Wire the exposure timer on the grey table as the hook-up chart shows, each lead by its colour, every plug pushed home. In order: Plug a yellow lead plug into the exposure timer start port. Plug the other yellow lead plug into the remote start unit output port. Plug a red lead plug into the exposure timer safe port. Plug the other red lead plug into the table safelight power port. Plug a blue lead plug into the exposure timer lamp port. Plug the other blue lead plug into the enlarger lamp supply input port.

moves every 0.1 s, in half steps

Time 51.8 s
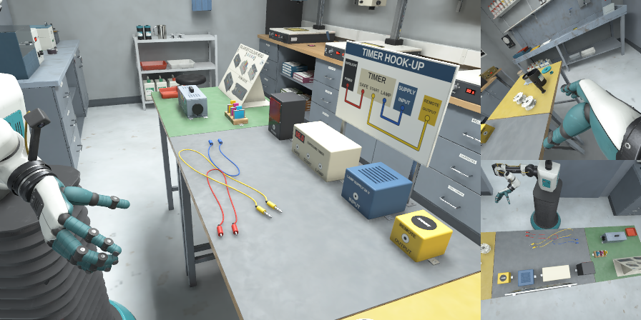C528 R452586359586548516516504401096t515488623i521606624m504606625r487607622l472604602e364583314

R500496504
R499492504
R499480504e494482500
R499466504e494472500
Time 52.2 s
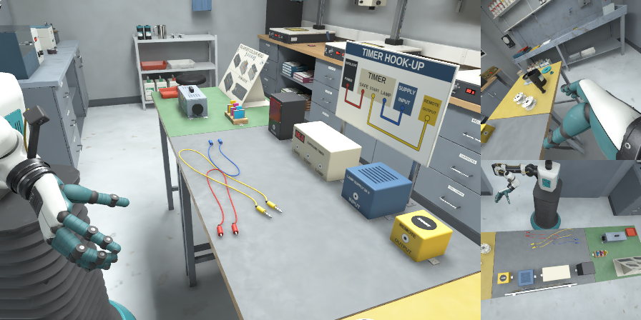C528 R452584359586548516516504401096t515488623i521606624m504606625r487607622l472604602e364582314

R499452504e492466503
R498446506e494464504
R498436506e498462506
R499436504e499462504
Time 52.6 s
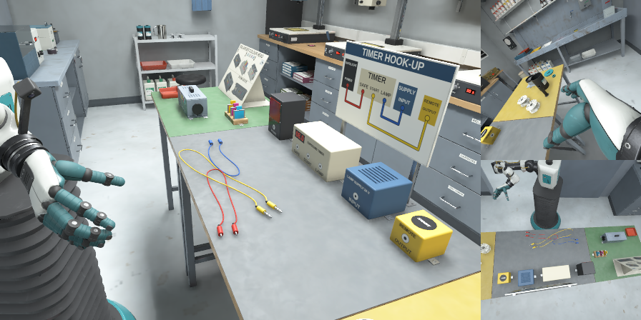C528 R451573359586548517517504401096t515488623i521606624m504606625r487607622l472604602e364577316

R500446504e497462503
R500452504e494462504
R500452504e492460503
R500448504e493458502
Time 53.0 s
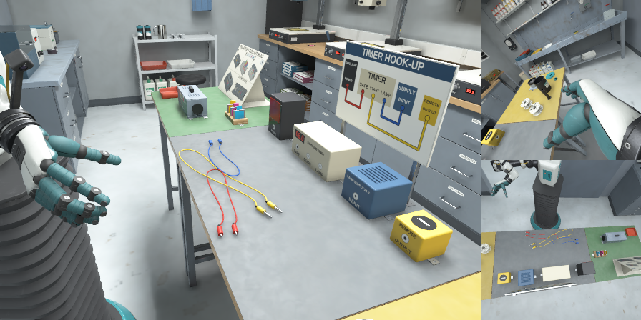C528 R451563359586548516516504401096t515488623i521606624m504606625r487607622l472604602e365571317

R500450504e493458502
R500450504e493458502
R501456503e491458501
R503456503e491458501
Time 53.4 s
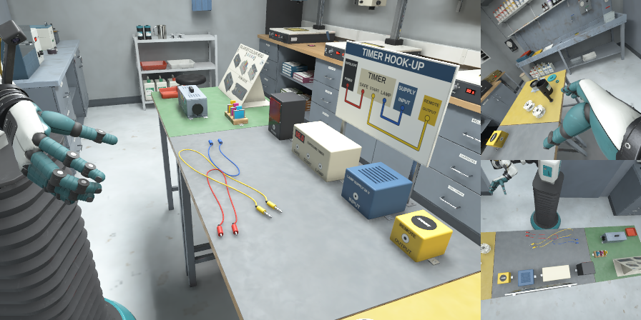C528 R452554359586548516516504401096t515488623i521606624m504606625r487607622l472604602e365564318

R502456505e491456501
R500454504e489452500
R500462504e486452497
R500476504e488464498
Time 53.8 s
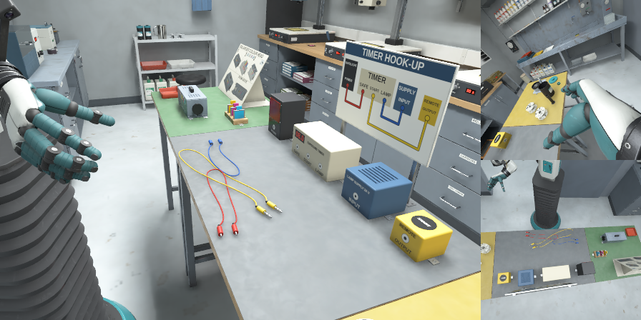C528 R452547359586548516516504401096t515488623i521606624m504606625r487607622l472604602e364556319

hold
hold
hold
hold
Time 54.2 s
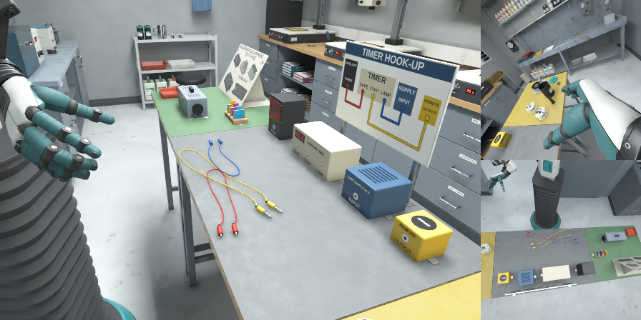C528 R452547359586548516516504401096t515488623i521606624m504606625r487607622l472604602e364555319

hold
hold
E491502
E468505
E434511
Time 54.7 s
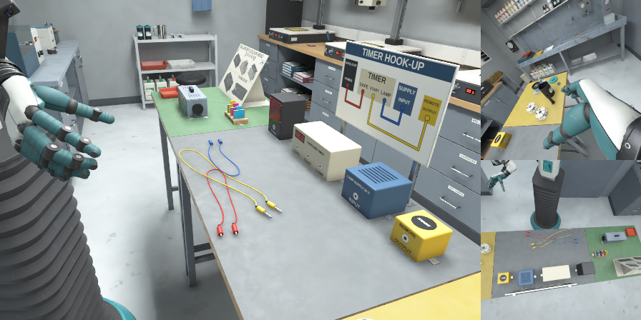C528 R452546359586548516516504401096t515488623i521606624m504606625r487607622l472604602e364555319

E400517
E374521
E362523
E364522
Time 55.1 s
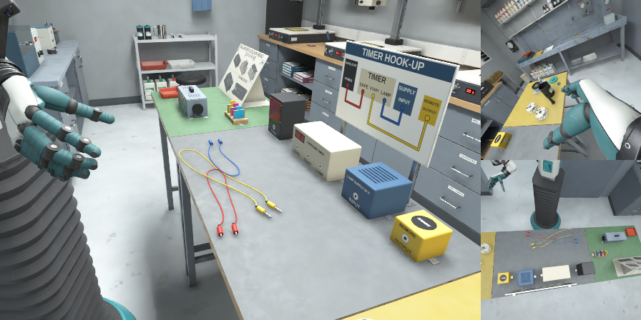C528 R452546359586548516516504401096t515488623i521606624m504606625r487607622l472604602e364555319

E382520
R501496504 E412515
E448509
hold
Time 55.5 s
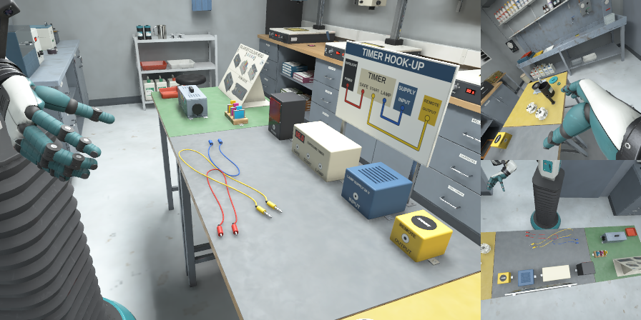C528 R452546359586548516516504401096t515488623i521606624m504606625r487607622l472604602e364555319

hold
hold
hold
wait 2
B501501501
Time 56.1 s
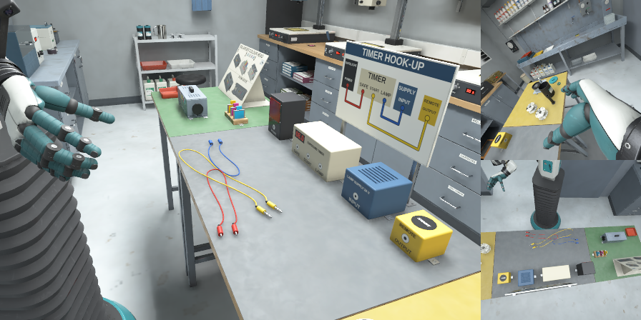C528 R452546359586548516516504401096t515488623i521606624m504606625r487607622l472604602e364555319

B505505509
B512513521
B520521535
B527529547
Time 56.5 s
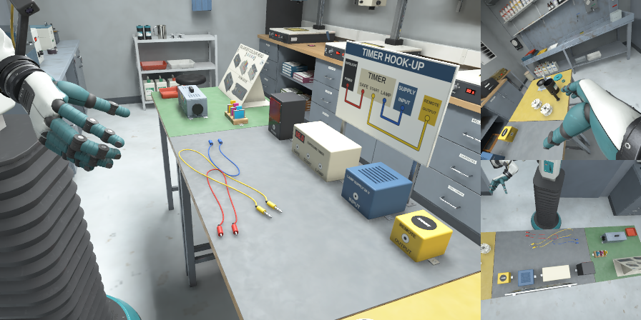C528 R459546369585547521522505403096t515488623i521606624m504606625r487607622l472604602e375556326

B533537558
B537543566
B540547573
B542549578
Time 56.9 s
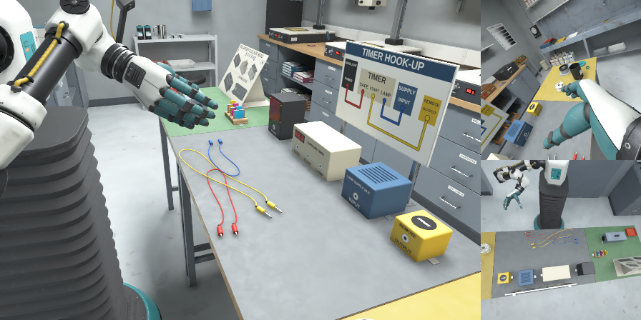C528 R486546411580548537539505408096t515488623i521606624m504606625r487607622l472604602e410556352

B543550579
B542550578
B540547574
B538543569
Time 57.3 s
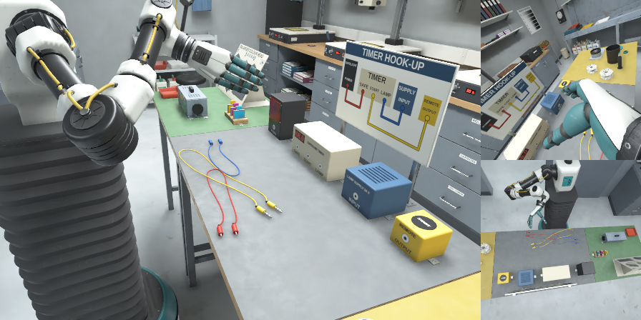C528 R505547466570548553559504419096t515488623i521606624m504606625r487607622l472604602e444555391

B533537560
B528531550
B522524539
B514516525
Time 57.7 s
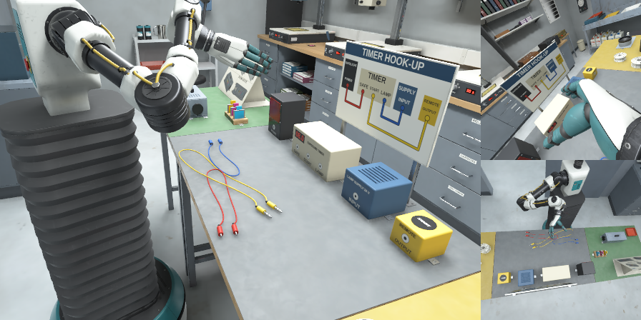C528 R511546505561548563570504429096t515488623i521606624m504606625r487607622l472604602e461553420

B506507512
hold
hold
hold
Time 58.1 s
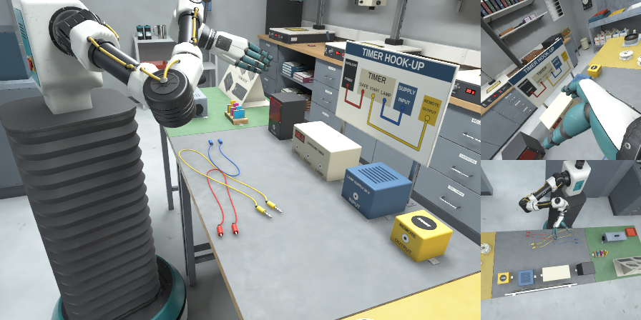C528 R511546509560548564572504430096t515488623i521606624m504606625r487607622l472604602e463553424

hold
hold
hold
hold
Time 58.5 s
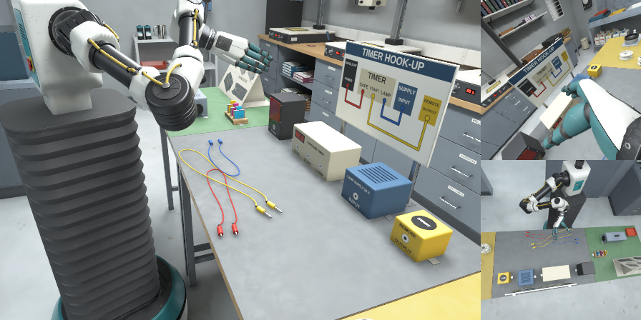C528 R511546510560548564572504430096t515488623i521606624m504606625r487607622l472604602e464555425

hold
hold
hold
hold
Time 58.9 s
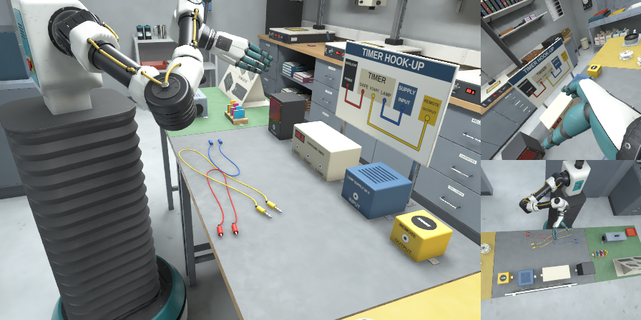C528 R511546509560548565572504430096t515488623i521606624m504606625r487607622l472604602e464555425

Ri499500500m500495500r500499500
Ri497500500m500471496r500482501l500495503
Ri495500500m501447477r501452490l503467506
Rm502448460r502438461l507440489
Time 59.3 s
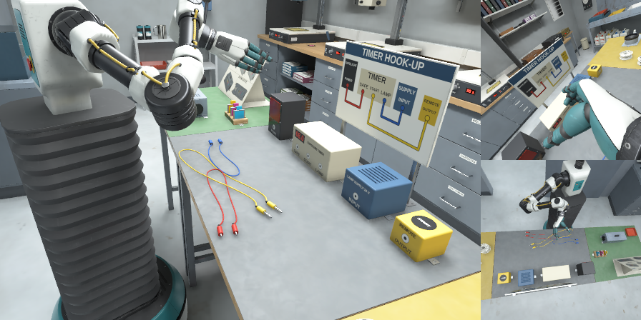C528 R511546509560548565572504430081t515488623i517605624m505562612r488570618l474582609e464555425

Ri497500500m502470456r502457449l507443460
Rm501490472r501483462l502471455
Rr501498481l500496472
Rm500499497l500502489
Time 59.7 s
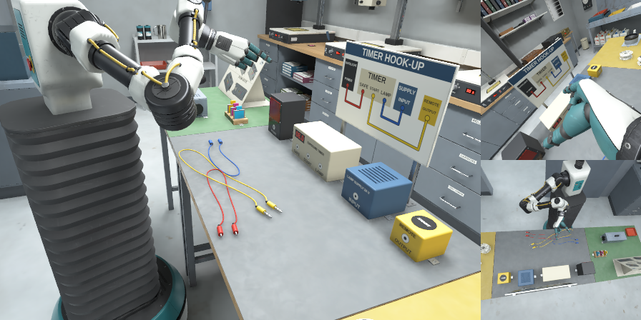C528 R511546509560548565572504430072t515488623i515605624m506544575r490540569l478539563e464555425

Rr500500496
R498498504l501500497
R498500508500498502500
R495504512500494502500
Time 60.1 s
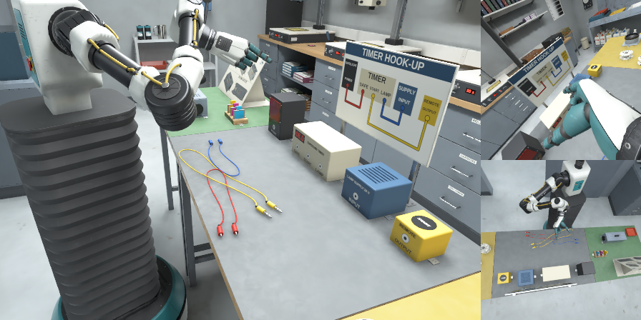C528 R510547510559548565572505431072t515488623i515605624m506544575r490540567l479539560e464555425

R493510516500492504500
R491516520500488506500
R489518526500484508500
R485522529500482510500
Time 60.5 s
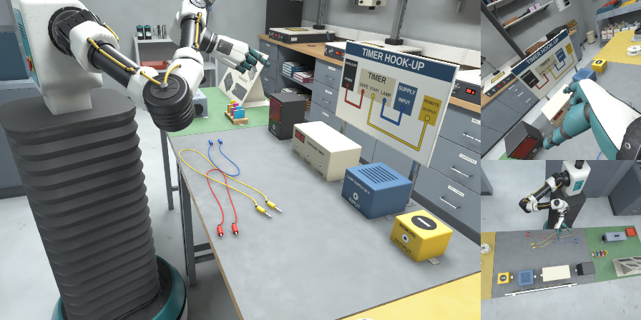C528 R509550514551551570578508438072t515488623i515605624m506544575r490540567l479539560e463555424

R481526531501480512500
R478530535503478514500
R474532537505476516500
R470532541507472518500
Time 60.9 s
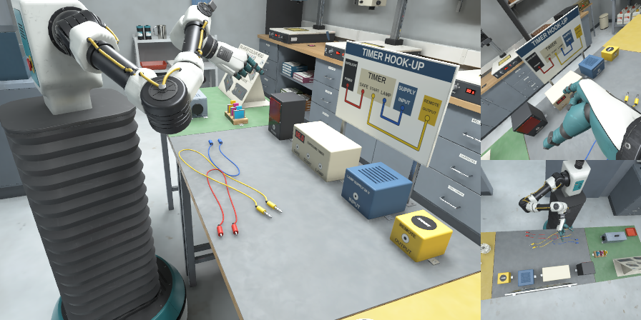C528 R504557520534553578585518450072t515488623i515605624m506544575r490540567l479539560e461556423

R466532540509472518500
R462530542511470521500
R458528542515472523500
R456524540519472525500
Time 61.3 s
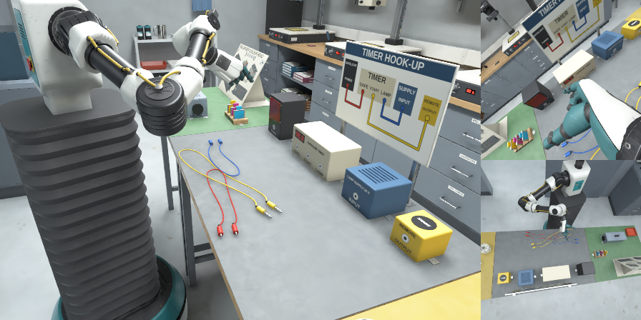C528 R496564528511549587589534470072t515488623i515605624m506544575r490540567l479539560e459556421

R454518540523474527500
R456512538527474527500
R458504534531478529500
R465496530533482530500
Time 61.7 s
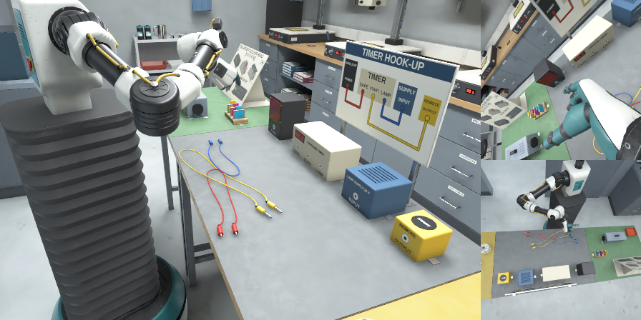C528 R486565535488531594584554492072t515488623i515605624m506544575r490540567l479539560e457555417

R471486527535486530500
R481478523539490530500
R491470518541494528500
R504466510543500526500
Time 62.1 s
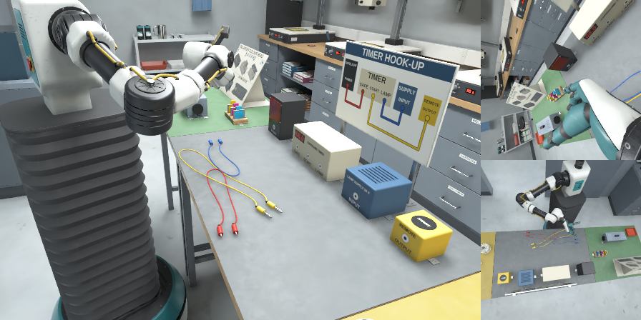C528 R483560539479503598571569513072t515488623i515605624m506544575r490540567l479539560e455553414

R512460505543506524500
R522456499541510522500
R530452493539514516500
R541452490537520512500
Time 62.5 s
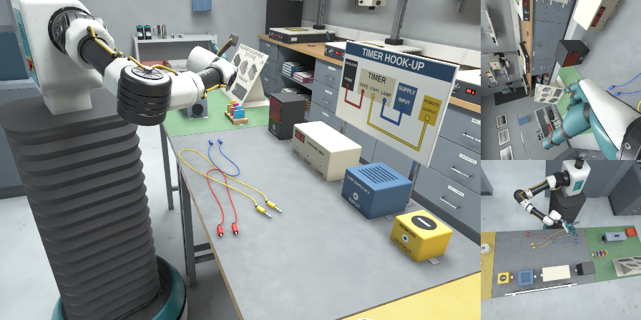C528 R488550537488473596563572528072t515488623i515605624m506544575r490540567l479539560e453547411

R545452486532524507500
R549456484528528505500e504460496
R553464480520532503500e508454498
R555474479512538501500e510458502
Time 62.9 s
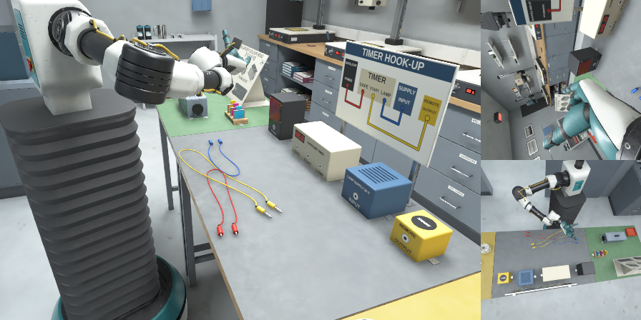C528 R500542532507458590566570527072t515488623i515605624m506544575r490540567l479539560e455537410

R555484479504540500500
R557500477494542500500
R555512475486542499500
R553528470476544499500
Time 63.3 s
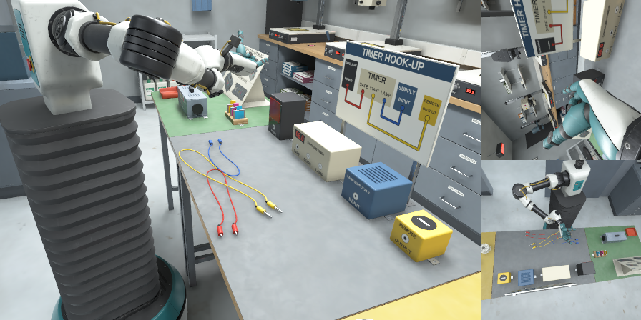C528 R512544527532463587571570504072t515488623i515605624m506544575r490540567l479539560e459525413

R548540466468544501500
R540550462460544502500
R532558457454542504500
R524562451450538506500
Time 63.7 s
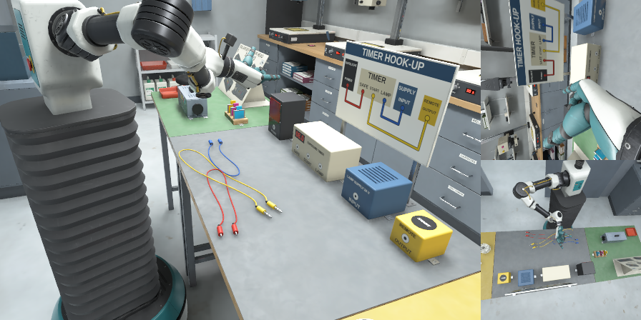C528 R521556518557488581566566464072t515488623i515605624m506544575r490540567l479539560e464516420

R516564447444536505500
R507564442442534507500
R499562440438530509500
R493556438435528511500
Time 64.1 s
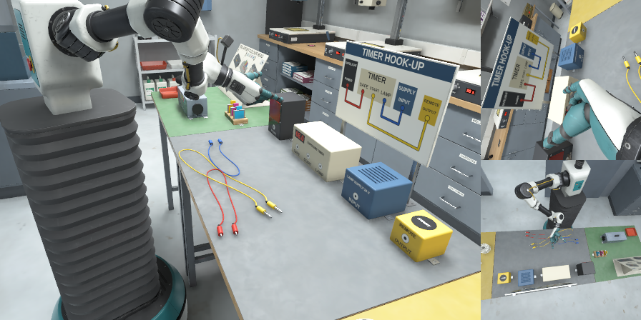C528 R523570505572521566552546428072t515488623i515605624m506544575r490540567l479539560e468509427

R487550437435524511500
R481542439437522511500
R477536441439518511500
R475528443441516511500
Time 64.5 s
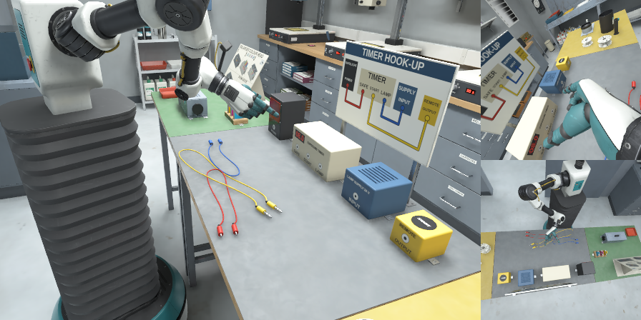C528 R520580491577550540538514409072t515488623i515605624m506544575r490540567l479539560e472505436

R472520447443514511500
R474514451447512510500
R474508457453510510500
R476504463457508510500
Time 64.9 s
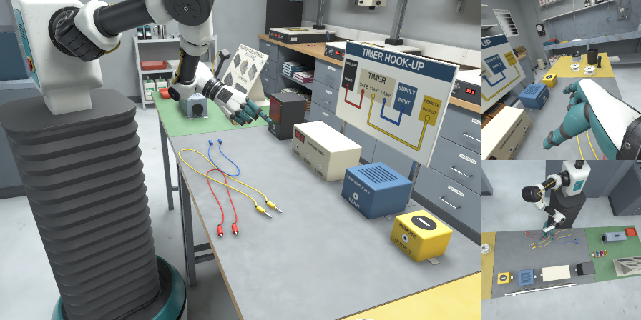C528 R515584480575565514532483407072t515488623i515605624m506544575r490540567l479539560e474503443

R477500469463506510500
R481500473468506509500
R483498479474506507500
R487496485478504503500
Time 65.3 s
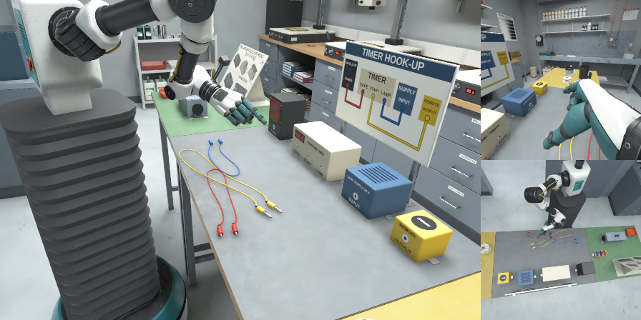C528 R512584474571570497530465411072t515488623i515605624m506544575r490540567l479539560e476502447

R490496492486502503500
R494498496492502502500
R496496498
hold
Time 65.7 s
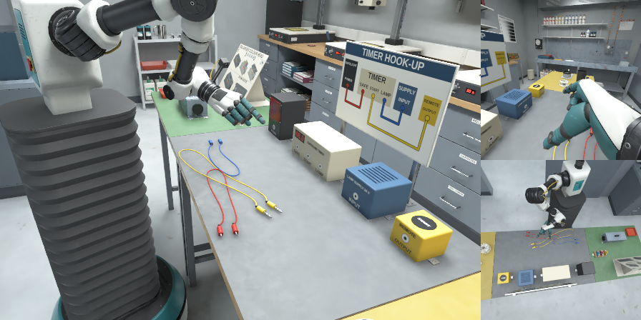C528 R511584473571570492529461413072t515488623i515605624m506544575r490540567l479539560e476501449

hold
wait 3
R496496506
R496494506
hold
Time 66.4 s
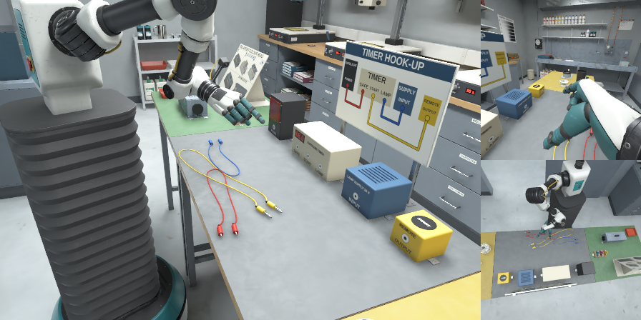C528 R511584473571570492529461413072t515488623i515605624m506544575r490540567l479539560e476501450

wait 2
R498498502
hold
R500496502504502498500
R500496500506502494500
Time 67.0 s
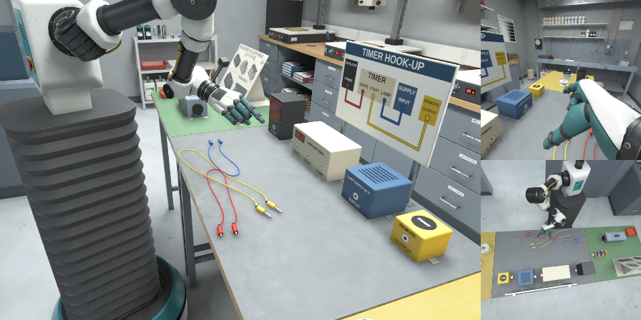C528 R511584473571570493529462412072t515488623i515605624m506544575r490540567l479539560e476501450

R502494498510504492500
R504494498514506491500
R506492498519508487500
R506492496521510485500
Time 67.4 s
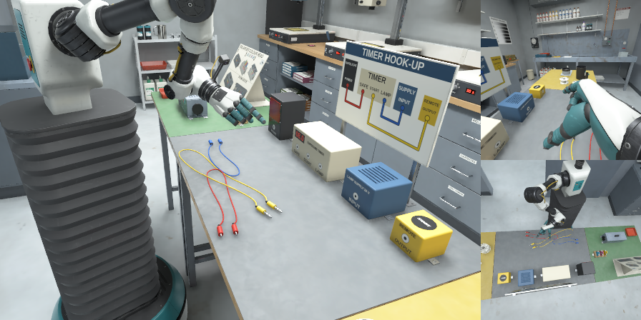C528 R512583473575566496523469408072t515488623i515605624m506544575r490540567l479539560e476502447

R506490494523512483500
R508488492527514481500
R508488492529516479500
R508488490533516476500
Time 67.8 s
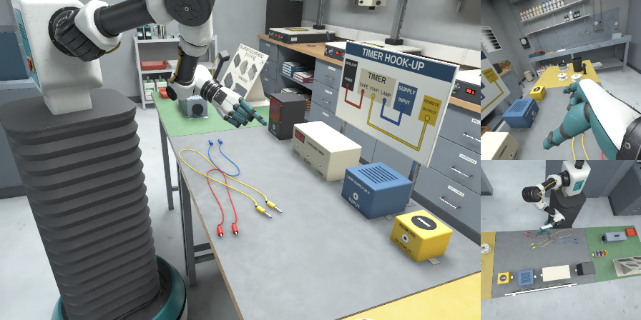C528 R514581471583556500511483402072t515488623i515605624m506544575r490540567l479539560e475503443

R509488488535518474500
R511488484539520472500
R511486482541522470500
R509488478544524468500
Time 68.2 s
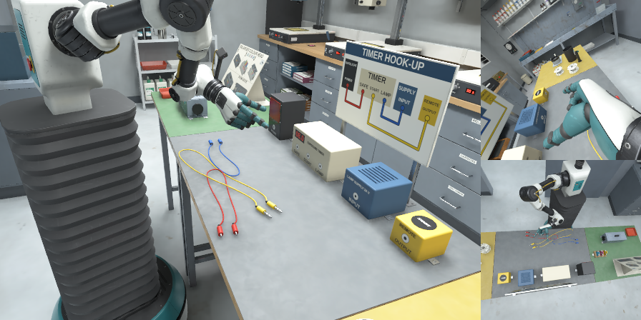C528 R517578468592539501497509400072t515488623i515605624m506544575r490540567l479539560e473506437

R507488478546524466500
R507488476548526464500
R507488472550528462500
R505490470552530460500
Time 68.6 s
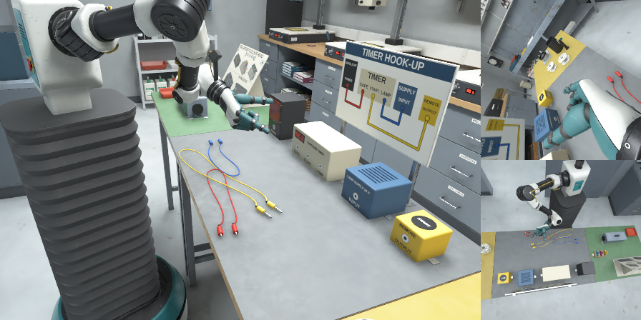C528 R519576462598517493486543411072t515488623i515605624m506544575r490540567l479539560e470510430

R501494468552530458500
R499496468554532456500
R500498466556534457500
R498500466556536457500
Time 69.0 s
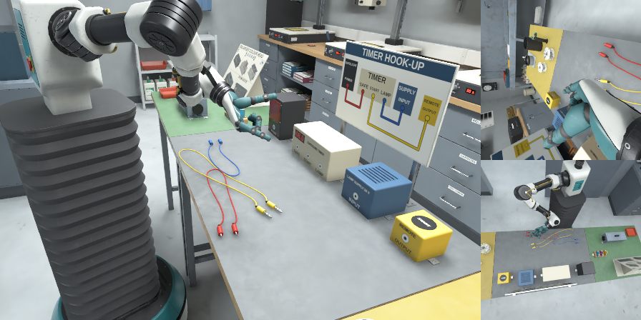C528 R520574454596495473486576436072t515488623i515605624m506544575r490540567l479539560e466516423

R496504466556536455500
R494508466556538453500
R492514466558538453500
R489518467560540453500
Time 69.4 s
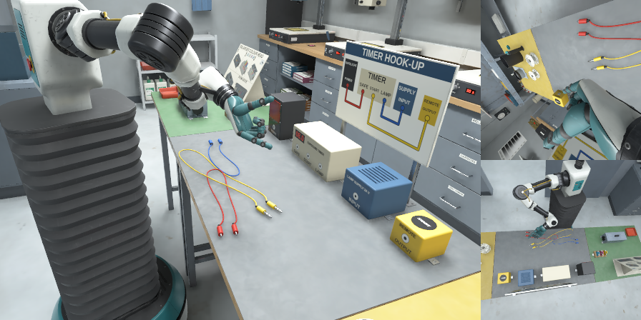C528 R518576446582483445502596473072t515488623i515605624m506544575r490540567l479539560e462523417

R487520469558540451500
R487522471558542451500
R487526473558542451500
R487530479558542451500
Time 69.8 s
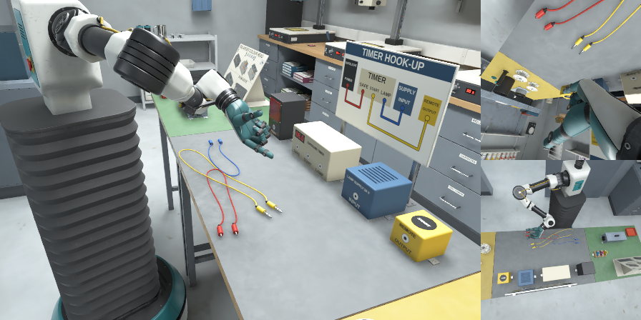C528 R515581438556488418532594508072t515488623i515605624m506544575r490540567l479539560e456533411

R487534483556544451500
R487536485556544451500
R488536489554544452500
R488538491554544452500
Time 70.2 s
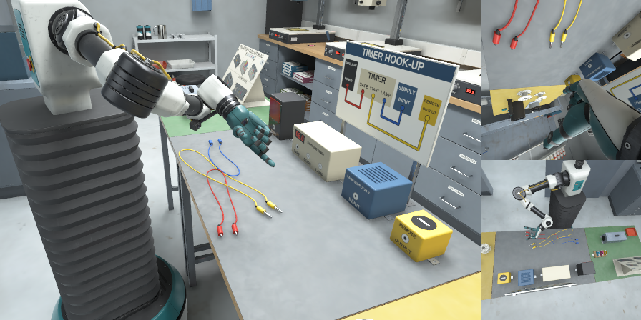C528 R512589434528509404566571526072t515488623i515605624m506544575r490540567l479539560e450542407

R490536496552544452500
R490538500552544454500e472552495
R494538502548544454500e474538497
R496536504546542456500e476538499
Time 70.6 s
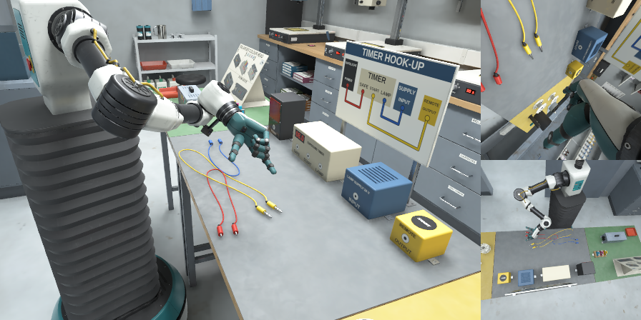C528 R509598433506538408591537521072t515488623i515605624m506544575r490540567l479539560e445552406

R496536508546542456500e472548501
R498532510546542458500e474544505
R497534512544542460500e474544505
R499532512542540462500e476542507
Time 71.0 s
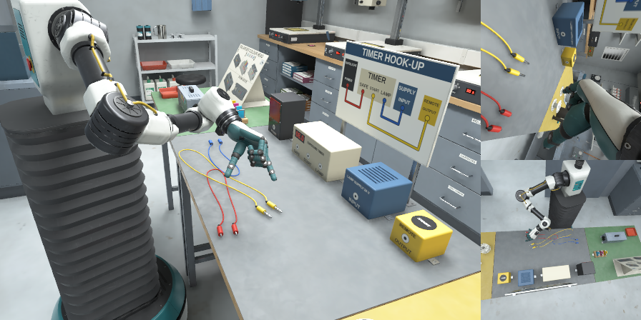C528 R508606435496565424600505499072t515488623i515605624m506544575r490540567l479539560e439561407

R499530512540540464500e478540509
R499526512538538464500e478536509
R499524514536536466500e480534509
R499524514534534468500e479534511
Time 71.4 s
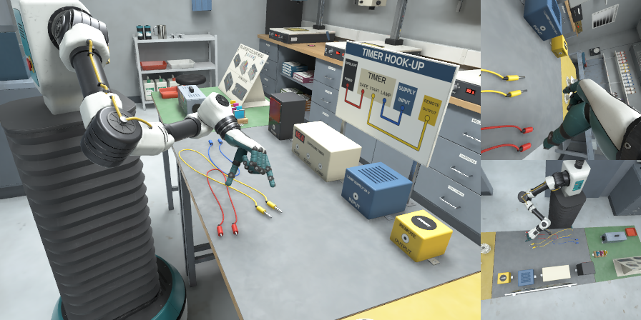C528 R508613437497583445595485472072t515488623i515605624m506544575r490540567l479539560e434569409

R501520514531534469500e483530511
R501518512529532471500
R501516512527530473500
R501514512525528475500
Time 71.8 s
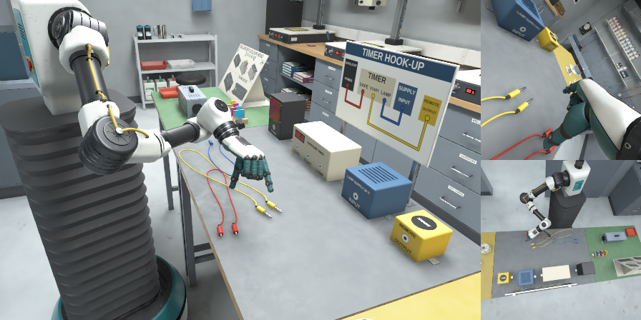C528 R509618440504593463582476448072t515488623i515605624m506544575r490540567l479539560e431575411

R502514510521526477500
R500512510519524481500
R500510510519520483500
R500508510517518485500
